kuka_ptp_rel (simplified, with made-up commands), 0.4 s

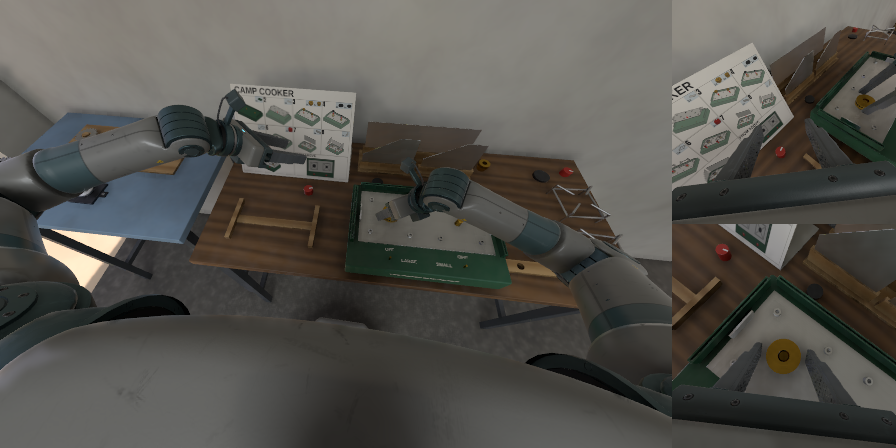R joints 45 38 -64 130 -139 90 45, 521 -107 105, 37 21 -90, 52 -86 1, 74. L joints 53 64 -60 134 -128 52 31, 577 192 255, 58 -50 -64, -65 -76 1, 71. Torso joints 784. Base. Head 8 60. Camera 121 10 692, 49 7 -87, 14 -99 0

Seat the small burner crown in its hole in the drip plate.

R: PTP_REL {A1 5.67, A2 0.14, A3 4.91, A4 3.98, A5 6.38, A6 5.11, A7 2.62}
